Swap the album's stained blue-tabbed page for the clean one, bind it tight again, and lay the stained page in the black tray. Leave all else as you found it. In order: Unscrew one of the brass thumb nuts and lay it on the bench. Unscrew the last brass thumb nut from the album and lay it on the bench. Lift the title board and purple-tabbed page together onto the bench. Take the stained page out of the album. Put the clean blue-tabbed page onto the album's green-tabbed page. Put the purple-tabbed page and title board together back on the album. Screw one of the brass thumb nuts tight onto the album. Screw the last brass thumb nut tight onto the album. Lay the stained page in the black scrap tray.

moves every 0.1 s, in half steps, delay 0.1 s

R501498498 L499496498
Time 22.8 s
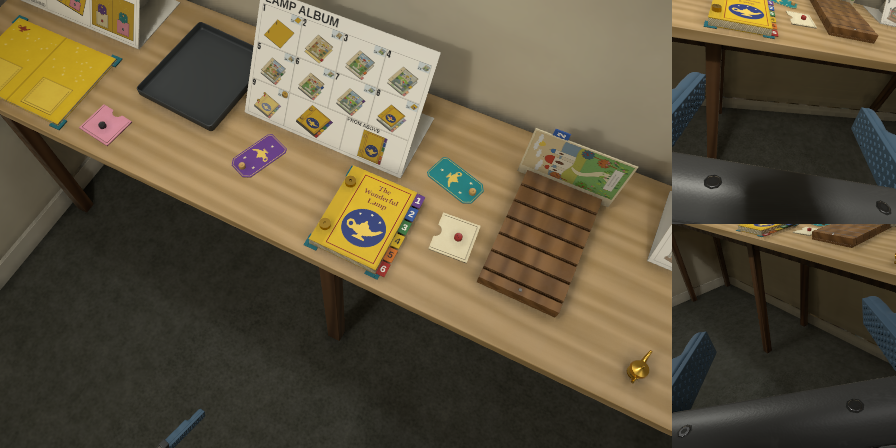C563 R592759189471516595593483531110e593850062 L449757288561523576578498438110e310704190

B501502501
B503505502
L501498498 B507511504
R498498499 B510517505
B513523507
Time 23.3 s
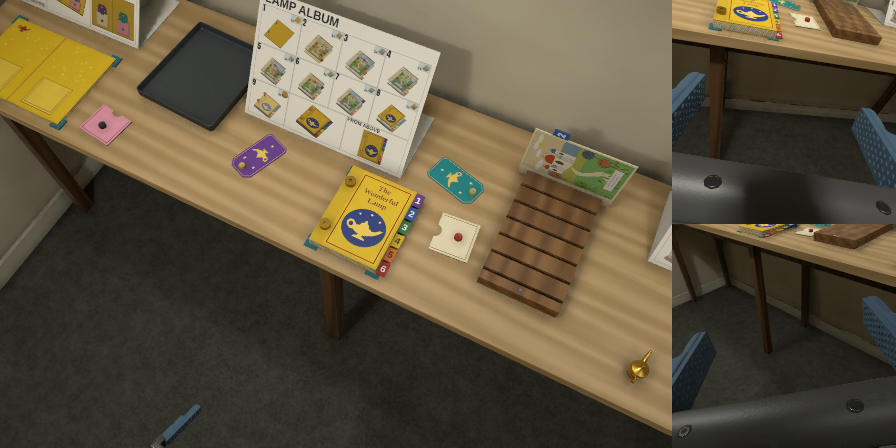C563 R590759195471516594593483532110e592850069 L446757292560523577579498439110e308704194

L498498499 B517529510
B520534512
B522539513
B525543515
B528548517
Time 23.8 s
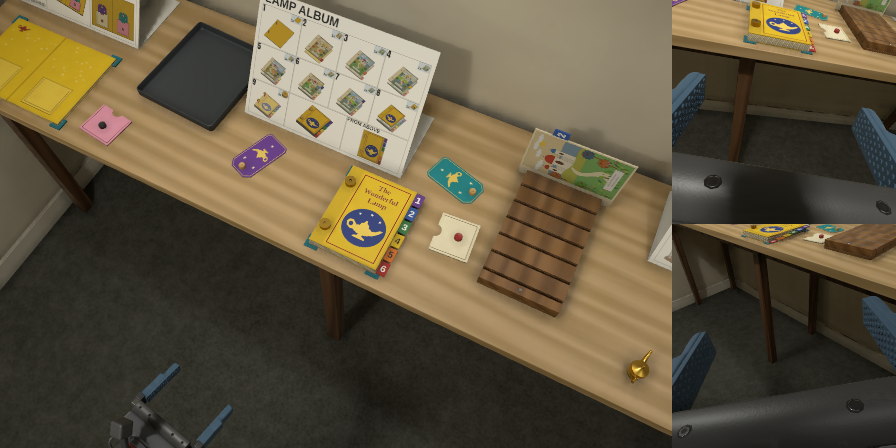C563 R580759221466516593592483536110e588850095 L433757312556523579582498442110e299704208

B530552517
B532555518
B533558520
B535561521
B536563521
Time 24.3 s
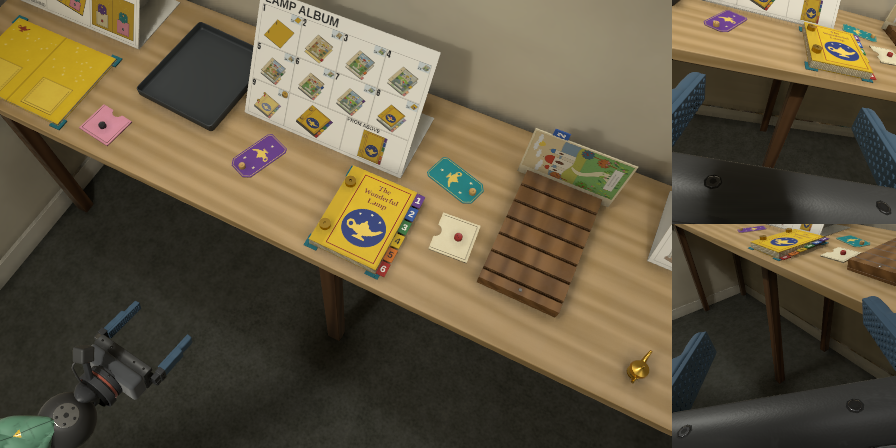C563 R564759262460516590589483542110e580850137 L410757343551523583585498448110e284704230

B536564522
B538567523
B538566522
B537564521
B537566523
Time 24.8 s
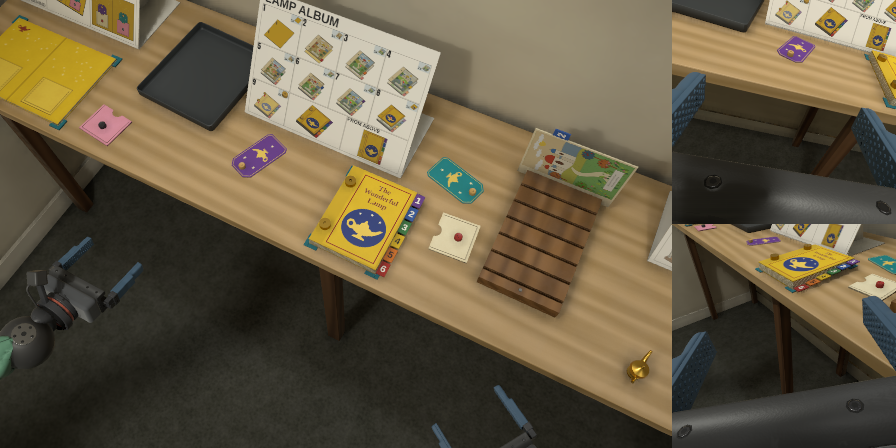C563 R541759308453516587585483549110e567850185 L381757377544523587589498455110e264703253

B535563521
B535562521
B535560520
B532556519
B530553518
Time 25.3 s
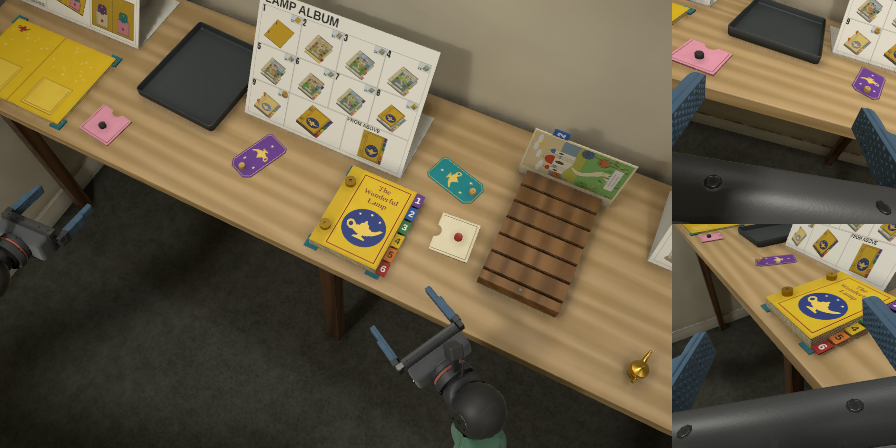C563 R516759350447516583581483555110e552850228 L352757406538523590592497462110e244703274

B528548517
B526544515
B523539513
B520535512
B517531511
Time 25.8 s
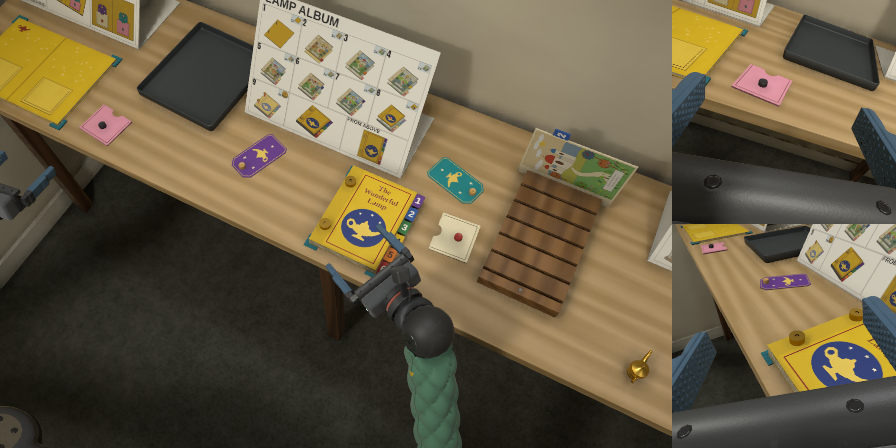C563 R497759378443516580578483560110e539850258 L330757425533523591594498467110e230703288

B514525508
R501496496 B511519506
B508513504
B505507503
hold
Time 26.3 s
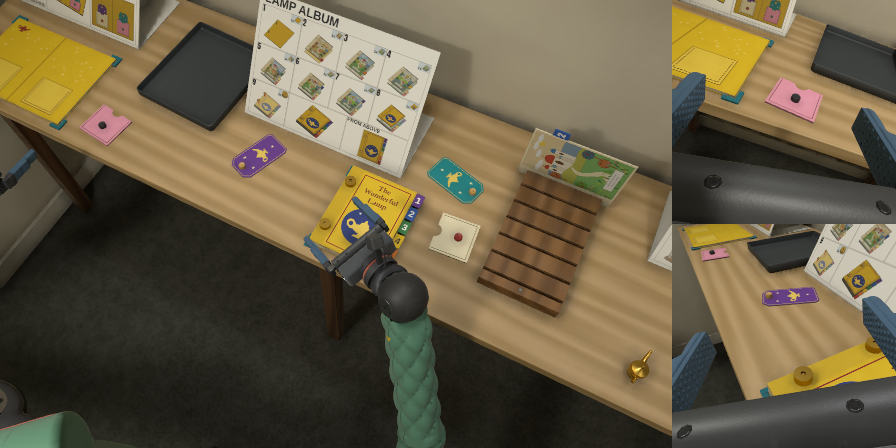C563 R489759389441516579577483561110e533850270 L321757433531523592595497469110e223703293

hold
hold
hold
hold
hold
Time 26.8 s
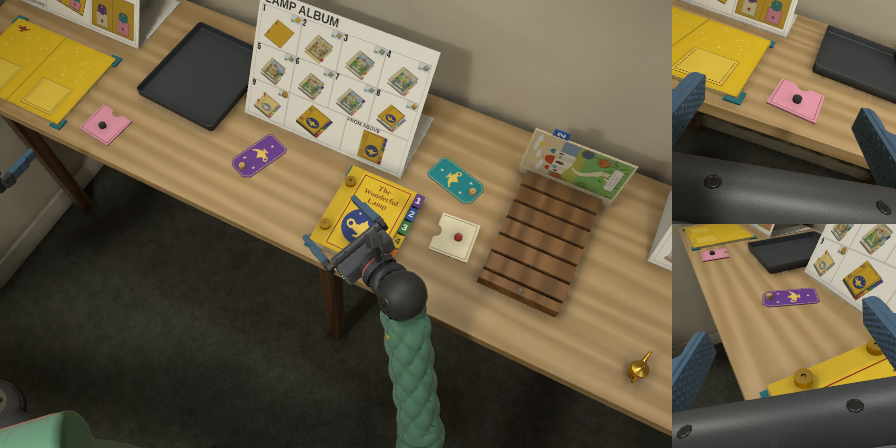C563 R489759389441516579577483561110e533850270 L321757433531523592595498469110e223704293

hold
R509496505489522501500 L544496498497504503500
R516496511478542504500e497490526 L589494501493510504500
R521494514474554505500e492486541 L615496504490512505500
R519496514472554504500e488482555 L609496504492512506500
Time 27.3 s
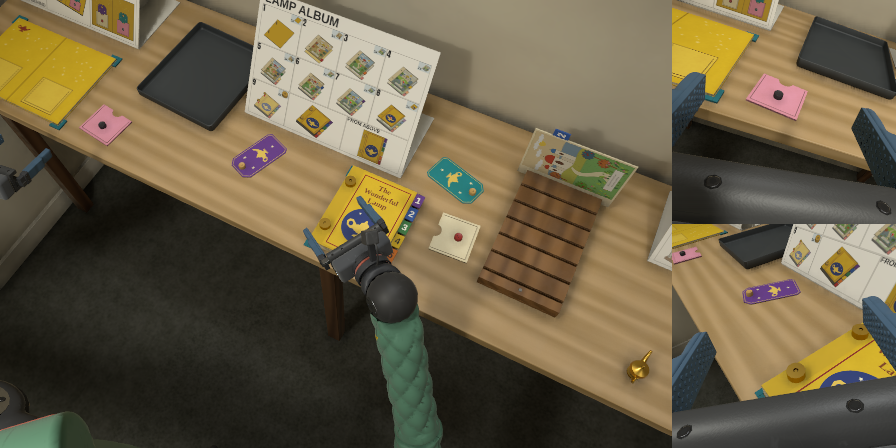C563 R491759391460525588590491543110e533849274 L335757433535528589593499464110e226699306

R518494509472556504500e490474564 L610494500492512506500
R519494505474554503500e488468570 L606492499493512504500
R522494504472554502500e498458572 L611492498492514506500
R519494505472552504500e536430562 L606494501492512506500e524532611
R517494505476548504500e568408546 L596494500493512504500e518558605
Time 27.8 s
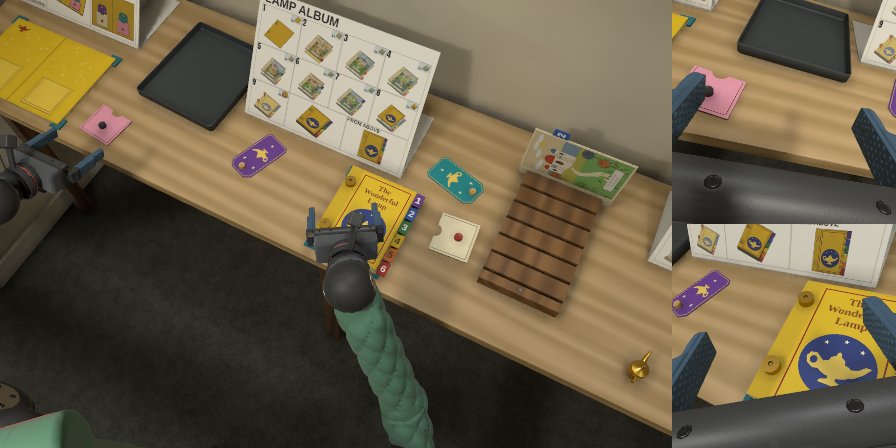C563 R496759394502547588600500498110e534838290 L363756434542537583589501455110e233699332

R516494501479544502500e579400537 L590494499493510502500e517574601
R511496499482534503500e558416531 L575492499495510503500e518570588
R507496498489518501500e530450519 L557494498497508503500e515562571
R503498497 L540494499498506501500
R501496496500500500500 L536494498498504501500
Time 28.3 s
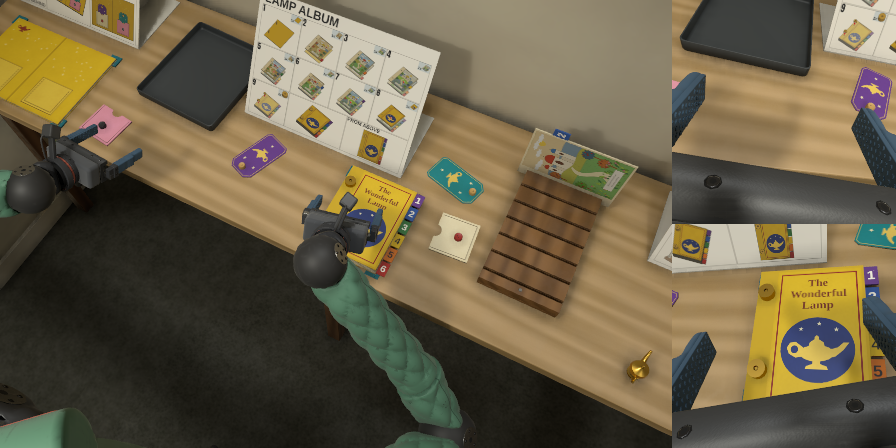C563 R499758395522557579596500473110e547822296 L380756434547542578586501448110e237713351

R501496496 L534494497498504501500
L532496499498504501500
L534496499498504501500e532466534
L546494499497506503500e550412535
L557494498497506503500e563396541
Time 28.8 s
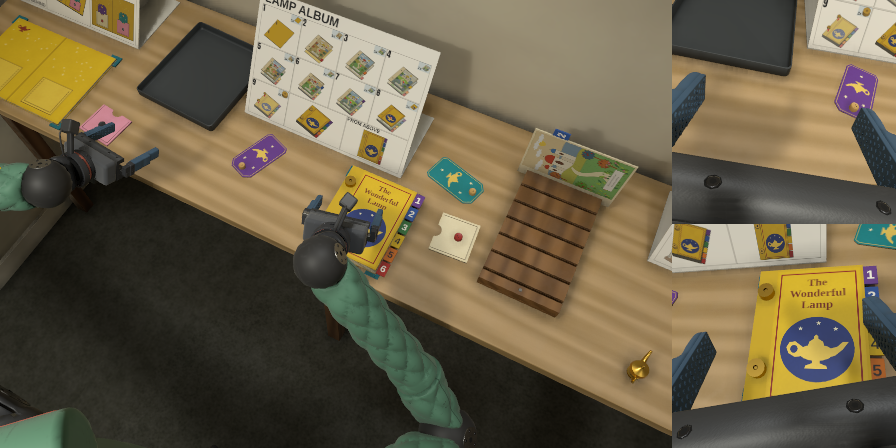C563 R499758394522557579596500473110e547822296 L390755435548545575584501445110e244709360

L561494499497506503500
L571496499495508503500
L587494500493512504500
L602494500492512506500e616402560
L609494498492512506500
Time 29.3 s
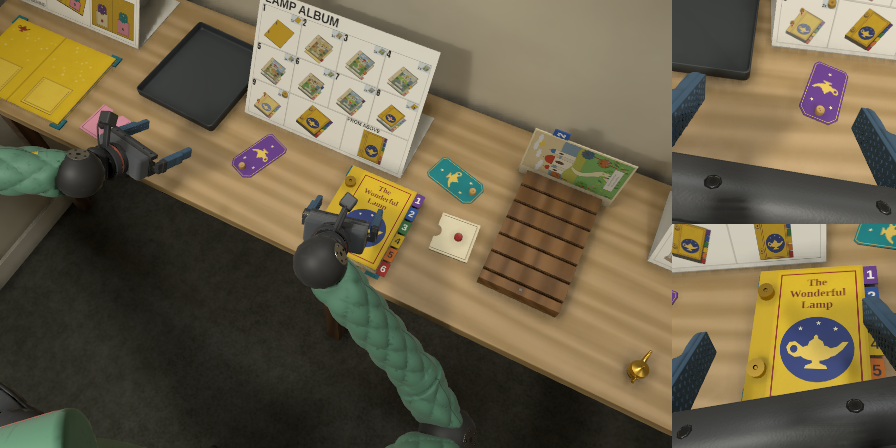C563 R499758394522557579596500473110e546822296 L410755435552551569579501439110e266684371

L611494498490512505500
L608492500490514505500
L584492499493510504500e596454534
L540494497e548486522
Le515502513
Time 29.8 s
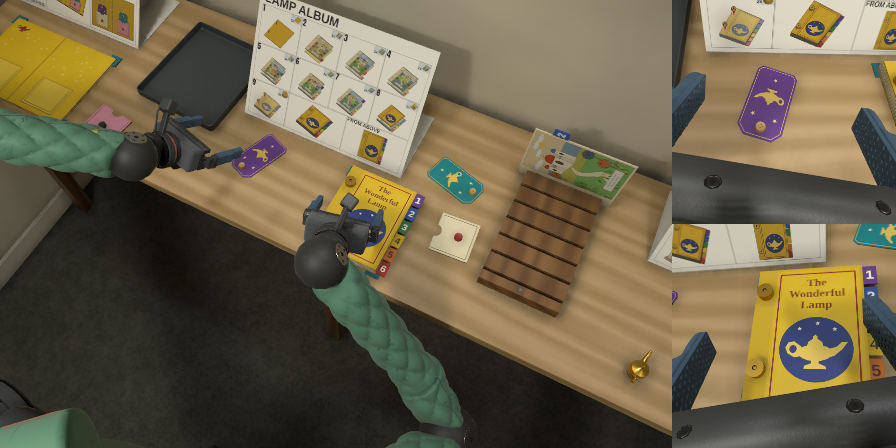C563 R499758394522557579596500473110e546822297 L433755435555558560574500433110e291668379

hold
L499496498
hold
hold
R503496497 L501494498
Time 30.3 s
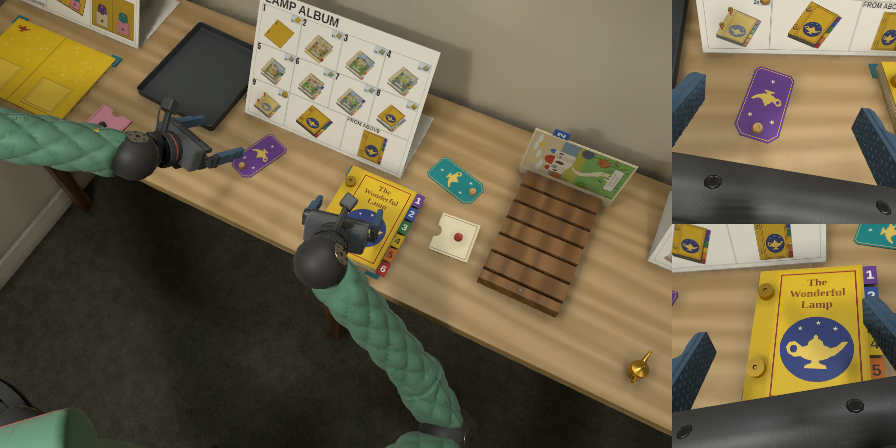C563 R499758394522557579596500473110e546822296 L433754435555558560574500432110e291668379

R503496497
L501494496
hold
hold
R490512505479500507490e515462519
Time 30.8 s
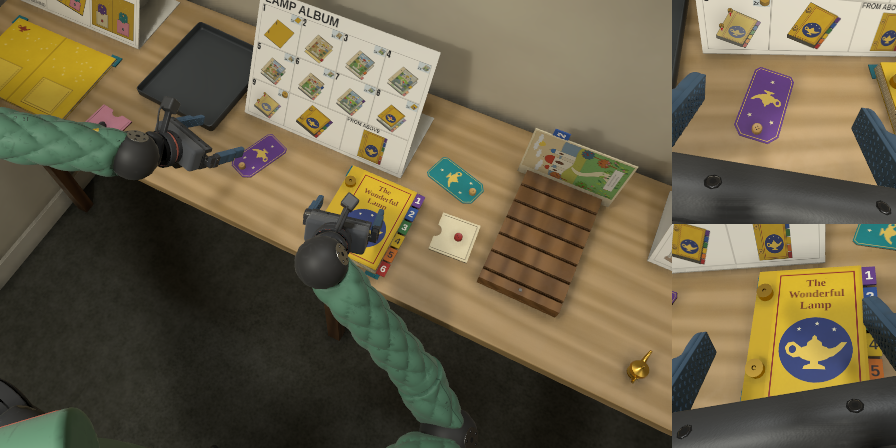C563 R499758394522557579596500473110e547822296 L433754435555558560574500432110e291668379

R478524510457500511480e526428539
R473526513448500514500e523416550
R472528511448500514476e530406540
R474528511448500514500e546382530
R477524508448500514490e547372524
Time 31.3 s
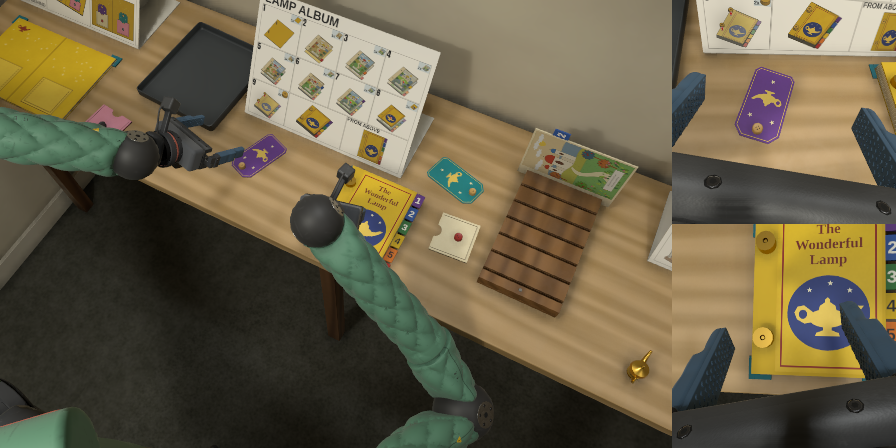C563 R493766398514586549596500473080e555798306 L433754435555558560574500433110e291668379

R475524507448500514500e532386526
R473522507448500516490e514400531
R473522509448500516500e503406534
R475522507452506515495e500414529
R484520504471538513500e512414510
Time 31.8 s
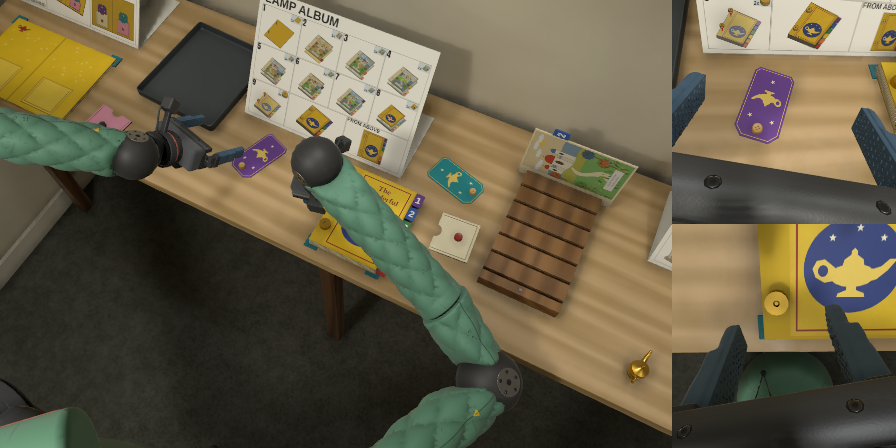C563 R486773401502600505596499471055e560771313 L433754435555558560574500433110e291668379

R496518501490574507496e529402487
R503518497499592502500e534390476
R501520496502596501495e527394477
R501522498502598501500e512436489
R501526498502598501496e503484497
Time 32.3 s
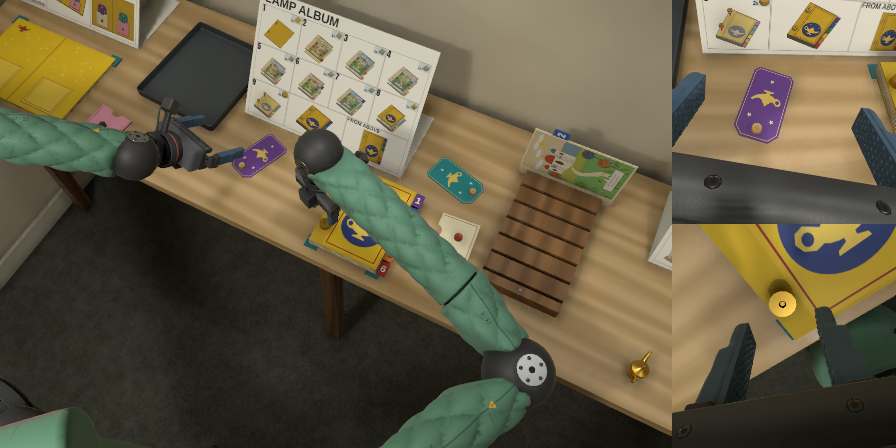C563 R485779401500600500549500413046e567746308 L433754435555557560574500433110e290668379

R501536498500596500500e500518500
R501540498500590500500
R501542498500570500500
R499538496502546501500
R499524496502522501500
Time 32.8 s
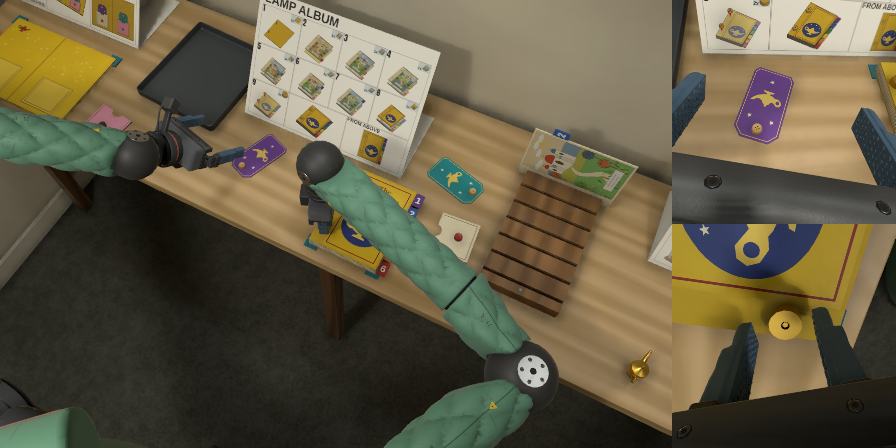C563 R485790401500600500482500402042e567750307 L433754435555558560574500432110e291668378

hold
R501498498500500500500
hold
R501498498500500500460
R501498498500500500460
R501496498500500500460
hold
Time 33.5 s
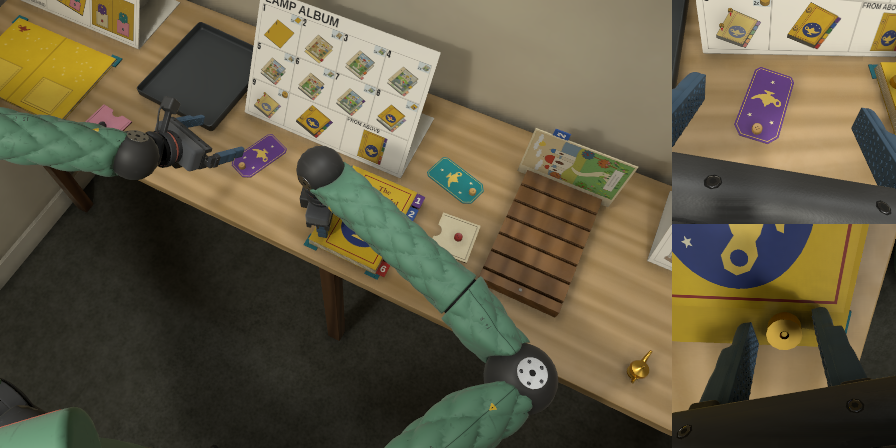C563 R485791401500600500479500402031e567751307 L433754435555558560574500432110e290668378

R501496498500500500477
hold
R501496498500492500500
R501496498500456500500
R501496498500416500500
R501496498502394501500
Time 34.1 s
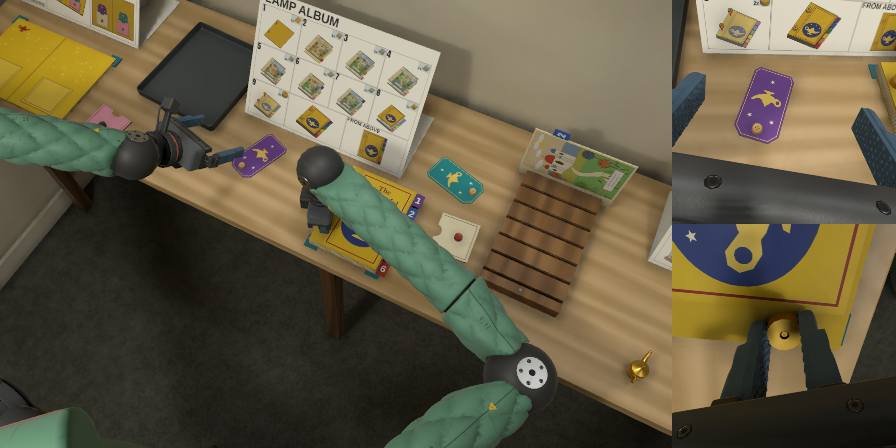C563 R485791401500600499500499400022e567751307 L433754435555558560574500432110e290668378

R499496496501390502500
R499496496500386500500
R501496496500388500500
R501496498500388500500
R501496496500388500500
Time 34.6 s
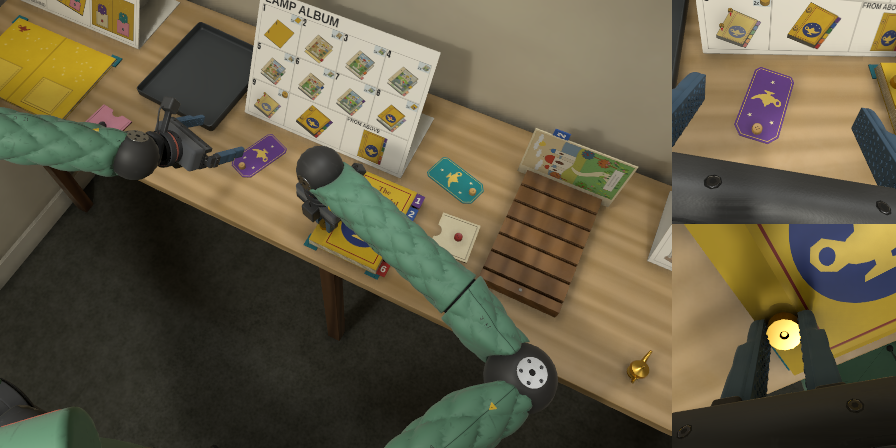C563 R485791402500600500584500445022e567751307 L433754435555558560574500432110e290668378

R501496496500388500500e497500503
R501496496500388500500
R501496496500388500500
R501496496500388500500
R501496496500386500500
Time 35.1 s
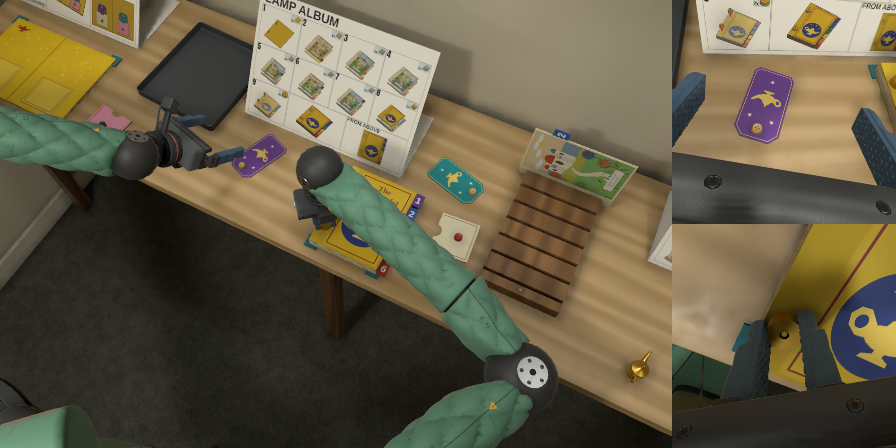C563 R485791402500600500591500541022e567751307 L433754435555558560574500432110e290668379

R501496496500388500500
R503496497500390500500
R503496497500390500500
R503496497500386500500
R503496497500388500500
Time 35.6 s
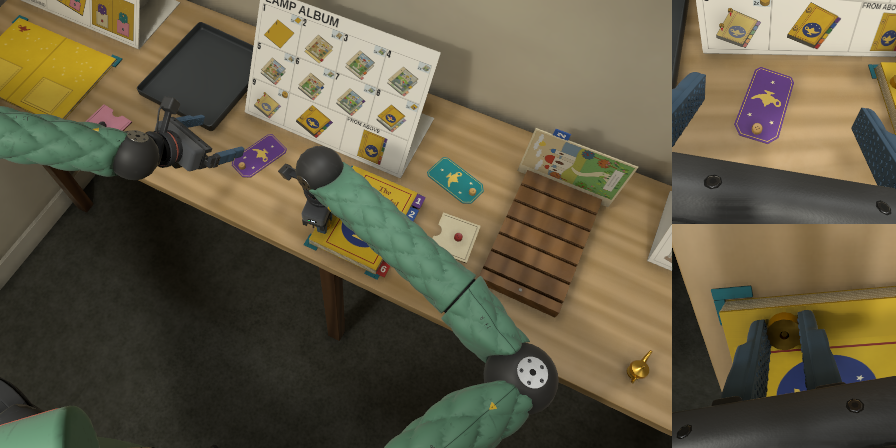C563 R485791401500600500514500599022e567751307 L433754435555558560574500432110e291667379

R502496499500390500500
R502496499500388500500
R502496499500386500500
R502496499500388500500
R502496499500390500500
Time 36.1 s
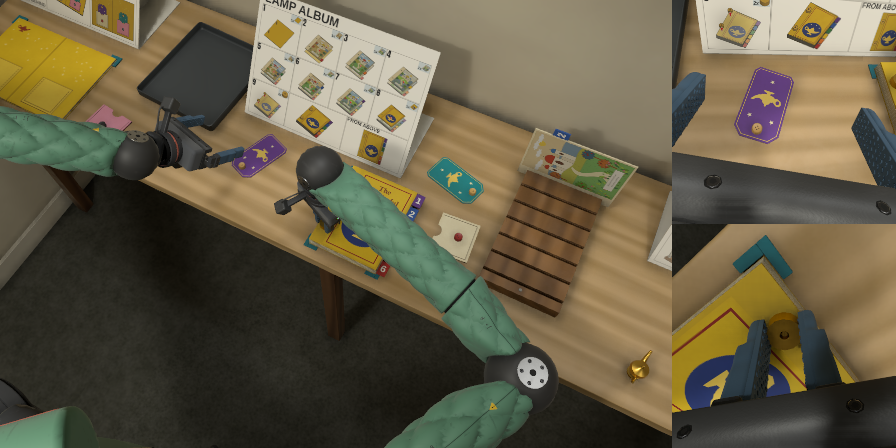C563 R485791401500600500424500565022e567750307 L433754435555558560574500432110e291667379

R501496498500390500500e496498505
R501496498500388500500
R501496498500388500500
R501496498500390500500
R501496498500420500500
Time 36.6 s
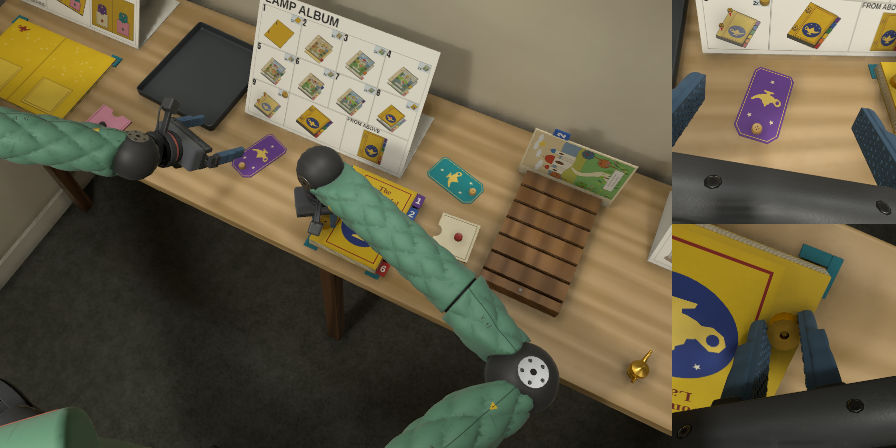C563 R485791401500600500404500471022e567750307 L433754435555558560574500432110e291668379

R499496498500462500515
R499496498500490500511
hold
hold
R501496498500504500500
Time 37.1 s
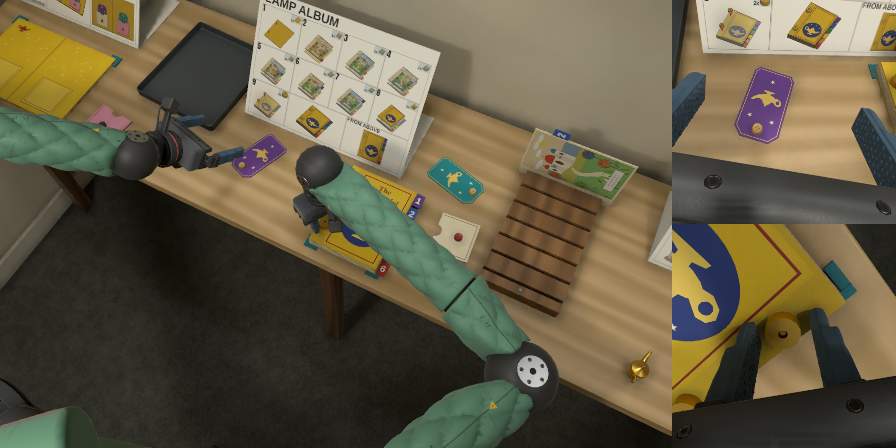C563 R485791401500600499415500447033e567750307 L433754435555558560574500432110e290668379

R501496498500534500500
R501498498502576501500
R501498498502604501500
R501498496500610500500e496500505
R501496496500614500500
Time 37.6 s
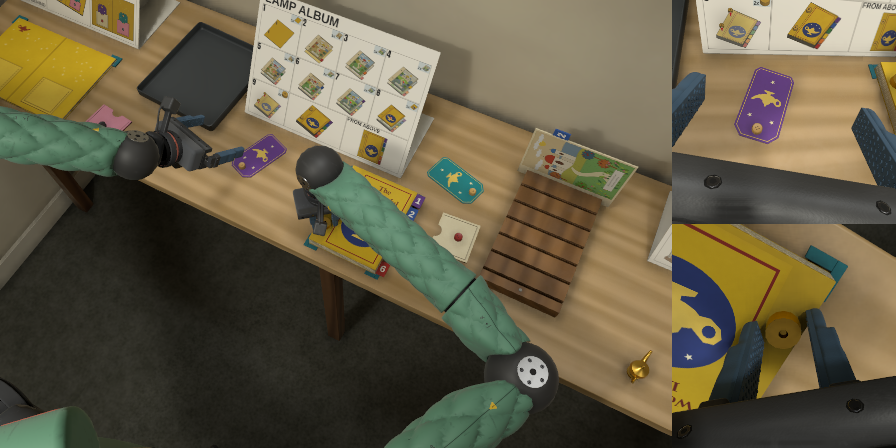C563 R485791402500600500400500499033e567750307 L433754435555558560574500432110e290668379

R501496498500614500500
R501496498500614500500
R501498498500614500500
R501498498500612500500
R501498498500612500500
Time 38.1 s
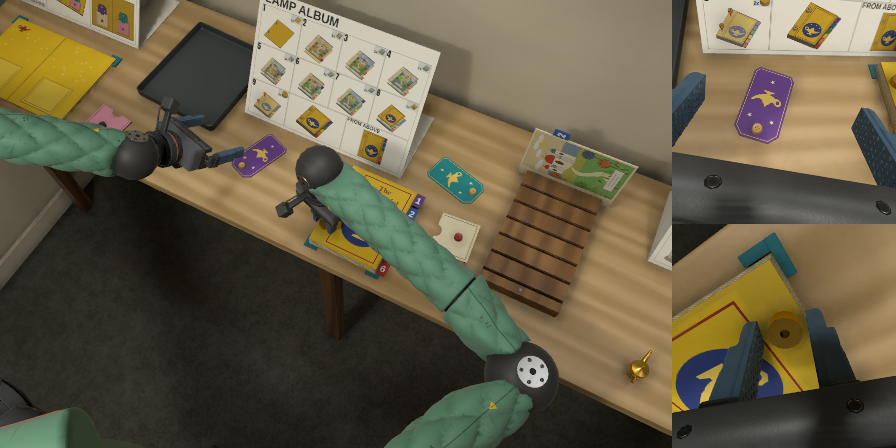C563 R485790402500600500446500584033e567750307 L433754435555558560574500432110e290668378

R501498496500614500500
R501496496500614500500
R501496498500612500500
R501498498502612501500
R501498498502614501500
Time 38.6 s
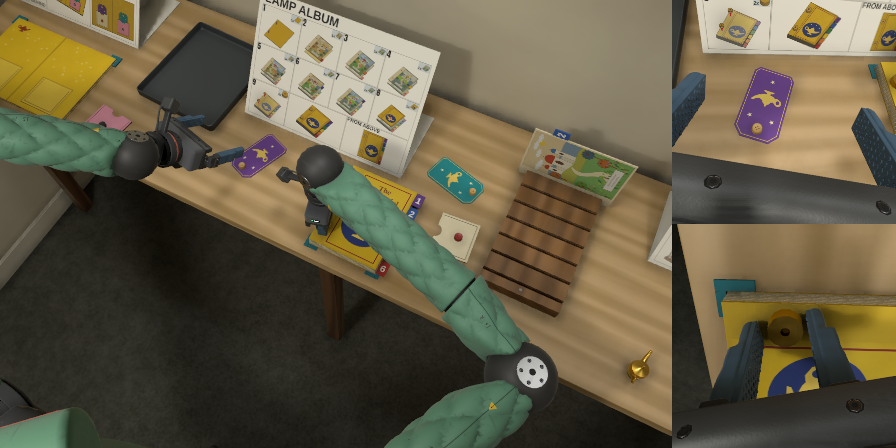C563 R485791402500600499543501590033e567751307 L433754435555558560574500432110e290668378

R501496498500610500500e497502503
R499496498500614500500
R499498498501614498500
R501502496500614500500
R501496498500610500500
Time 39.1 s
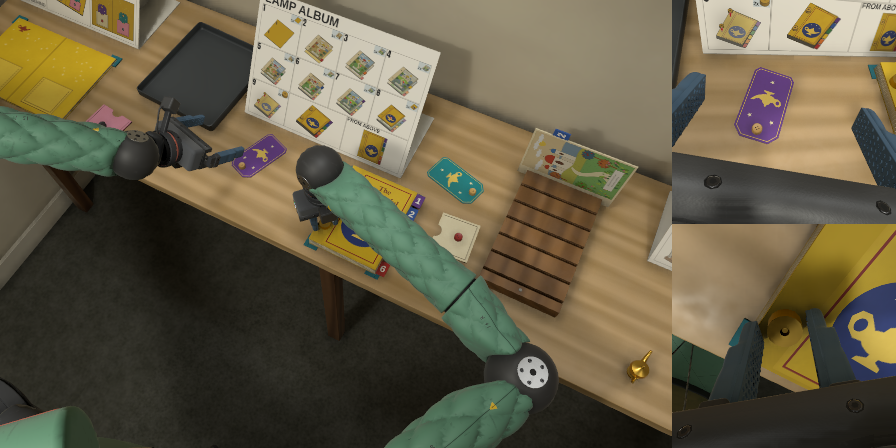C563 R485791401500600500599500512033e567751307 L433754435555558560574500432110e290668379

R501496496500614500500e496500505
R501496498500612500500
R501496498500612500500
R501496498500612500500
R501498496500612500500
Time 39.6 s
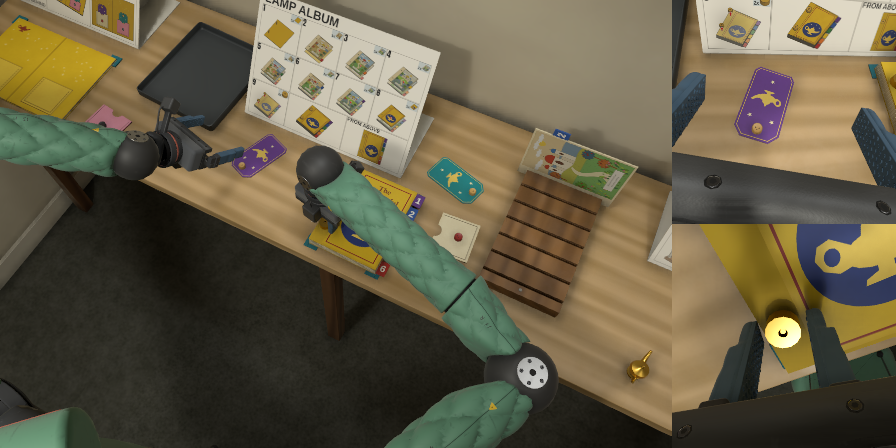C563 R485790401500600500563500422033e567751307 L433754435555558560574500432110e290668378

R501498498500612500500
R501496498500596500500
R501496498500554500500
R501496498500518500500
hold
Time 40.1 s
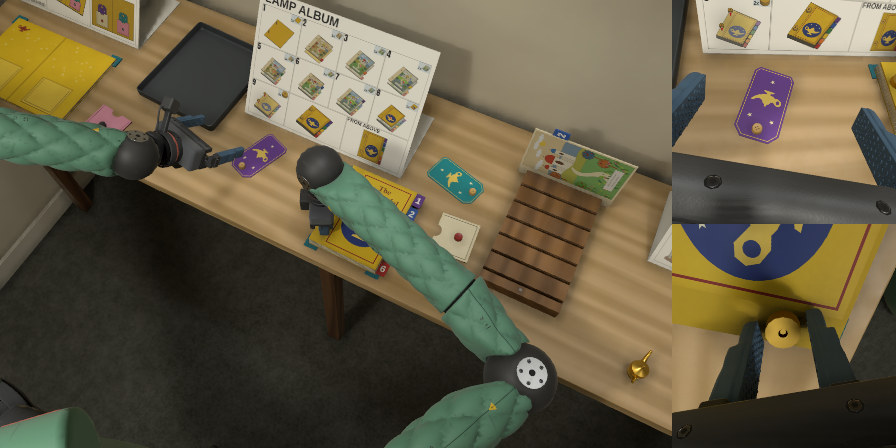C563 R485790401500600500494500400033e567751307 L433754435555558560574500432110e290668378

hold
R501498496500498500467
hold
R501498498500500500500
hold
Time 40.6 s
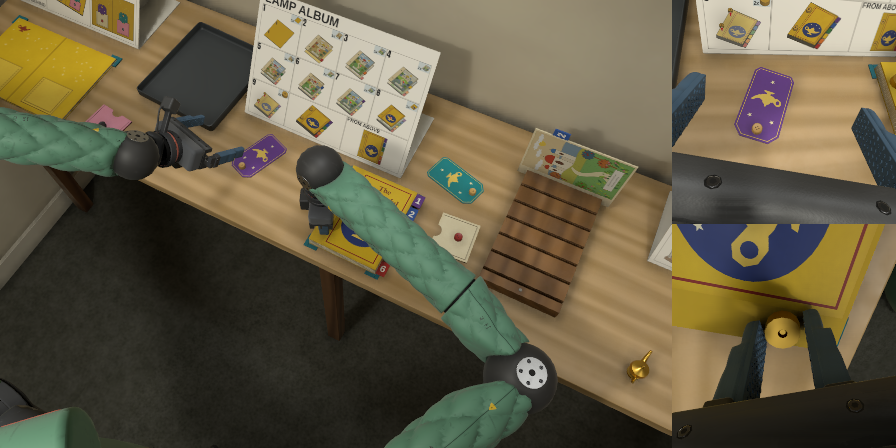C563 R485791401500600500494500400023e567751307 L433754435555558560574500432110e290668378

R501498498500484500500
R501498498500442500500
R501498498500404500500
R501498498500388500500
R501498498500390500500e496500505
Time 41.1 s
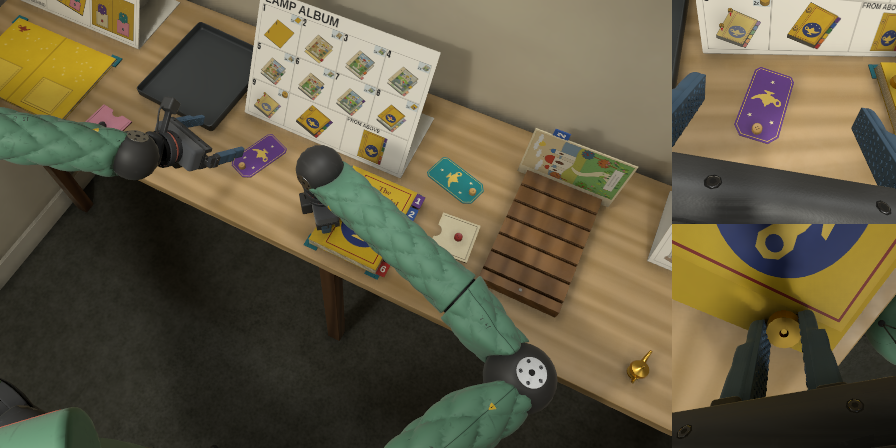C563 R485791401500600500539500408023e567751307 L433754435555558560574500432110e290668378

R501498498500386500500
R501498498500386500500
R501496498500388500500
R501496498499388502500
R501496498499390502500
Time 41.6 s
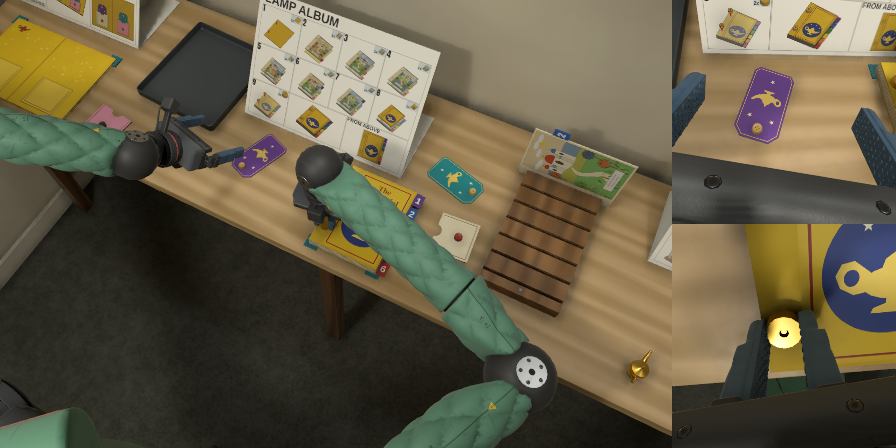C563 R485790401500600499599500484023e567751308 L433754435555558560574500432110e290668378

R501496498502388501500e500500500
R501498498502388501500
R501498498500388500500
R501496498500386500500
R501496498499388502500
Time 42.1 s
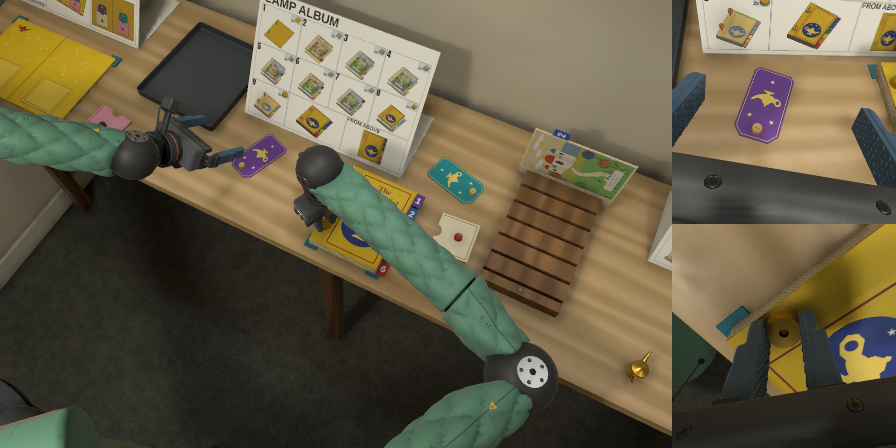C563 R485790401500600500567500575023e567750307 L433754435555558560574500432110e290668379

R501496498499386502500
R501496496500388500500
R501496496500388500500
R501496498500390500500
R501496498500386500500e496496505
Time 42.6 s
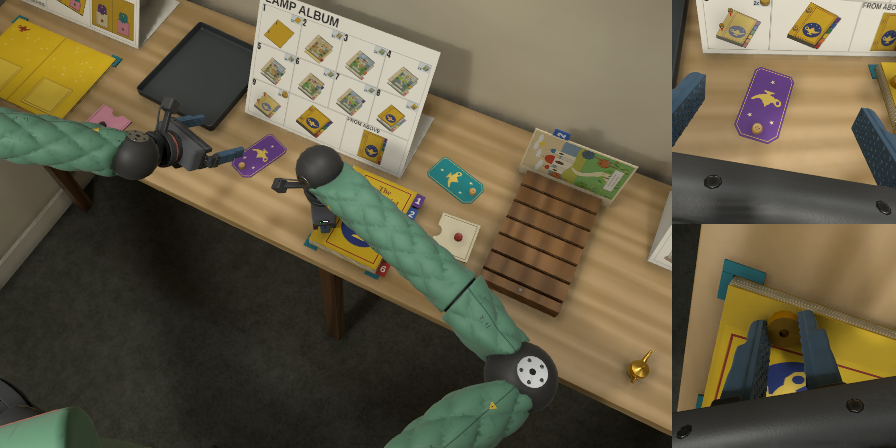C563 R485790401500600500472500596023e567750307 L433754435555558560574500432110e290668379

R501496498500386500500
R501496498500388500500
R501496498500386500500
R501496496500388500500
R501496496500388500500
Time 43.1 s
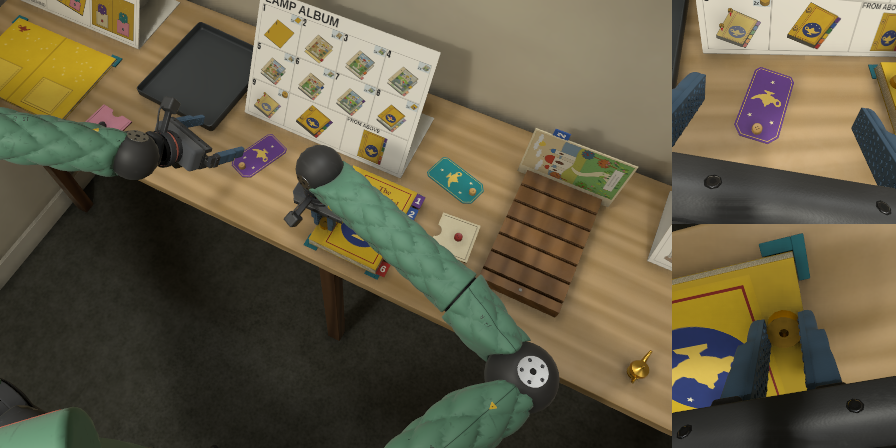C563 R485790402500600500404500527022e567749307 L433754435555558560574500432110e290668378

R501496498500388500500
R501496498500394500500
R501496498500426500500
R501496498500468500515
R501496498500494500511
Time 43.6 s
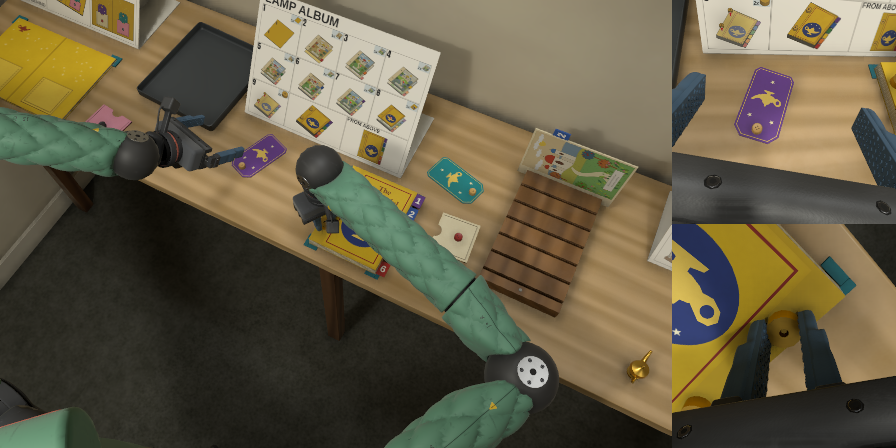C563 R485790401500600500415500448022e567750307 L433754435555558560574500432110e290668378

hold
hold
hold
hold
hold
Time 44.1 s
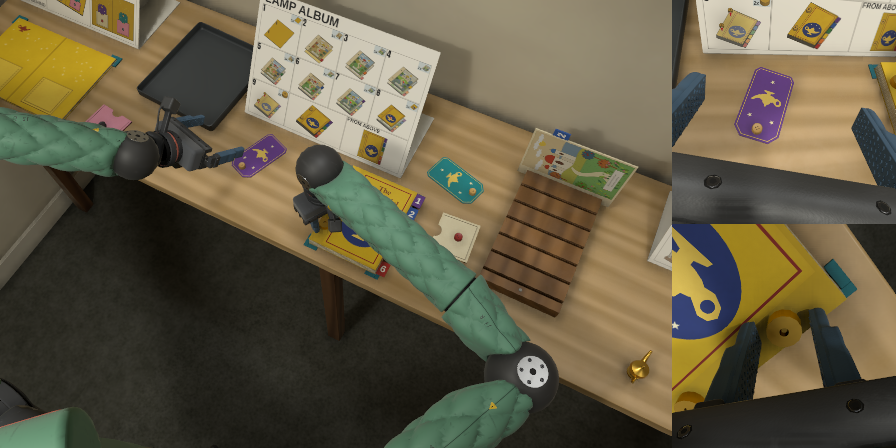C563 R485790402500600500415500448033e567750307 L433754435555558560574500432110e290668378

hold
R499498496500504500500
R499498496500540500500
R501498498500582500500e496500505
R501498498500608500500
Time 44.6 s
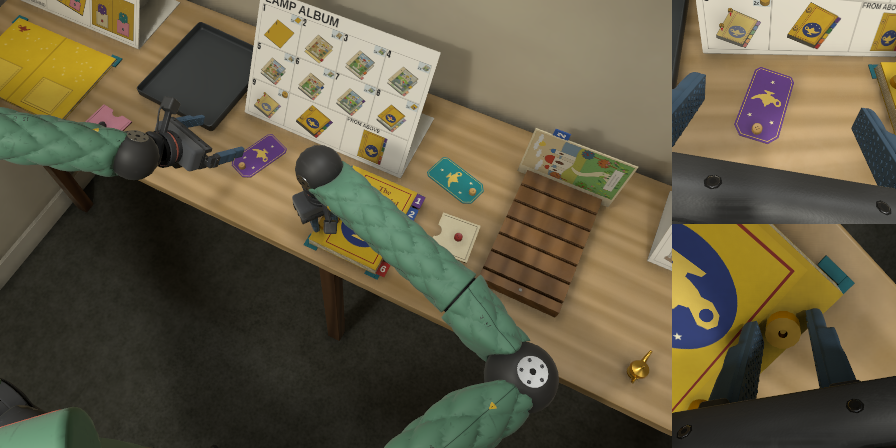C563 R485790401500600500404500473033e567749307 L433754435555558560574500432110e290668378

R501496498500614500500
R501498496500614500500
R501498498502614501500
R501498498502612501500
R501496498500612500500
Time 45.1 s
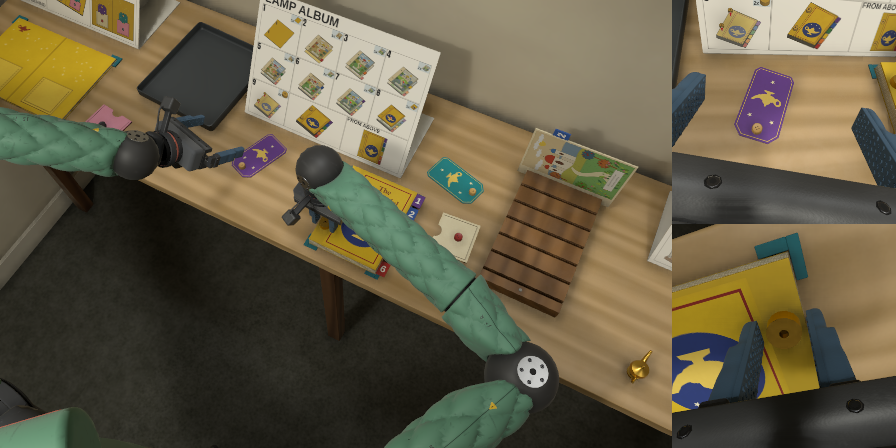C563 R485790401500600500426500568033e567750307 L433754435555558560574500432110e290668378

R501498496500612500500
R501498498500612500500
R501498498500612500500
R501496498500614500500e497502503
R501498498500612500500
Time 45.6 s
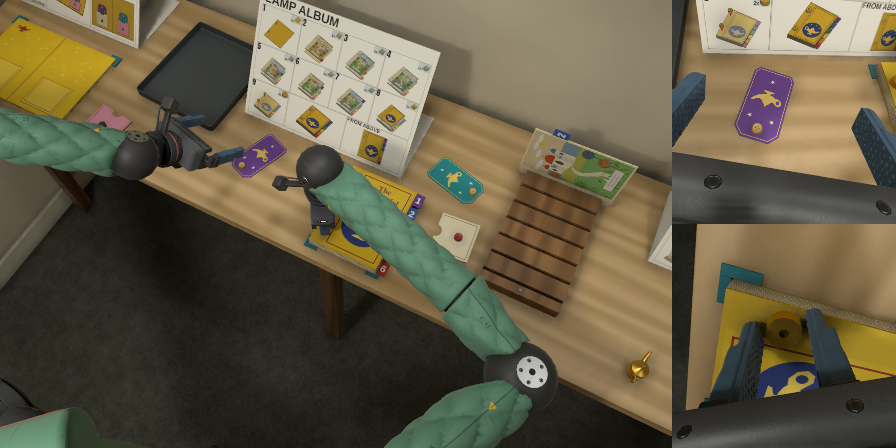C563 R485791401500600499517501598033e567750307 L433754435555558560574500432110e290668379

R501498498500614500500
R499502496500612500500
R501496498501612498500
R501496498501610498500e496504505
R501498498500612500500
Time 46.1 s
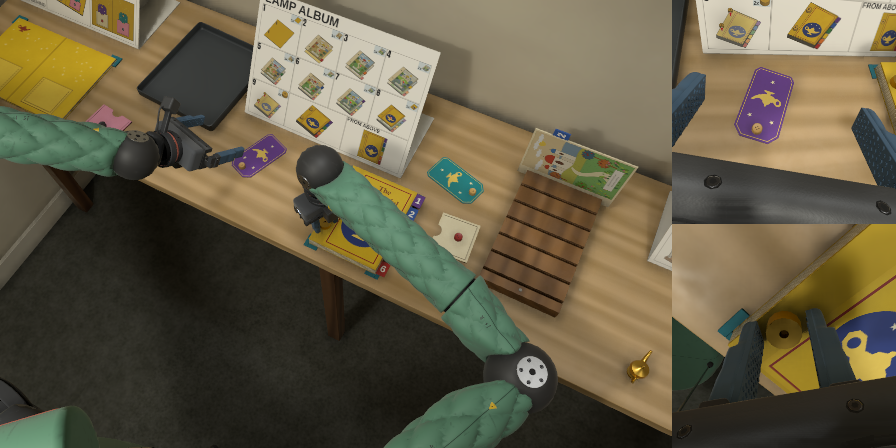C563 R485791402500600499592500538033e567751307 L433754435555558560574500432110e290668379

R501498496500614500500
R501496498500614500500
R501498498500612500500e497504503
R501498498500612500500
R501496498501612498500
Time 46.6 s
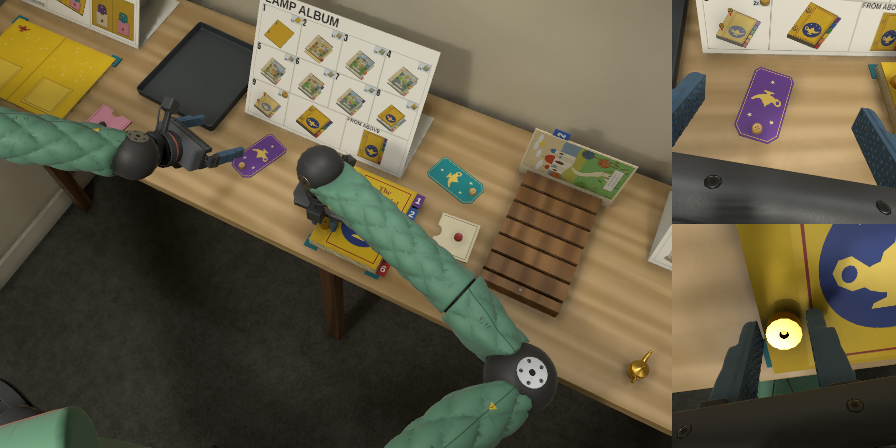C563 R485791402499600500580500441033e567751307 L433754435555558560574500432110e290667379

R499500496501610498500
R499498498500612500500
R501498498500612500500
R501496498500590500467e496502505
R501496496500548500500
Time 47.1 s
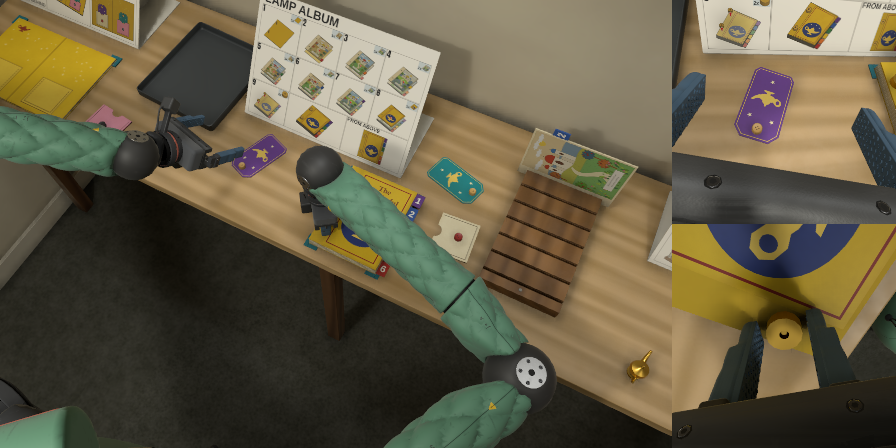C563 R485791402500600500499500400027e567752307 L433754435555558560574500432110e290668379

hold
hold
R501496498500474500500
R501496498500432500500
R501496498500400500500
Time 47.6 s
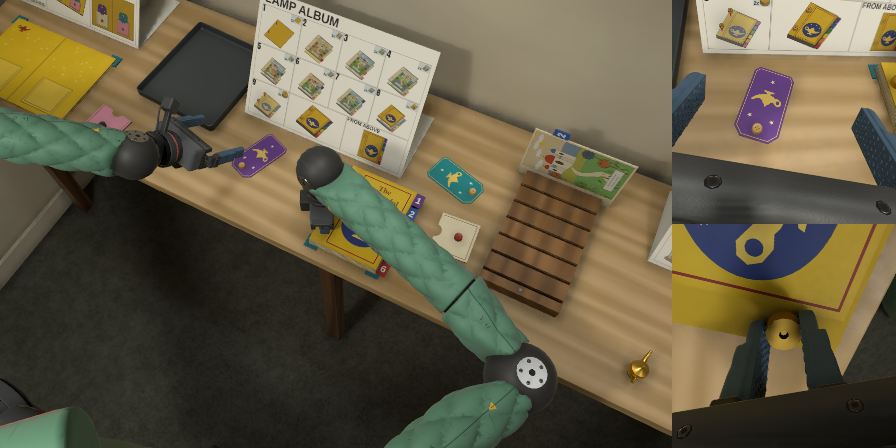C563 R485791401500600500514500401023e567751307 L433754435555558560574500432110e290668379

R501496498500388500500
R501496498500388500500
R501496498500388500500
R501496498500386500500
R501496498500388500500
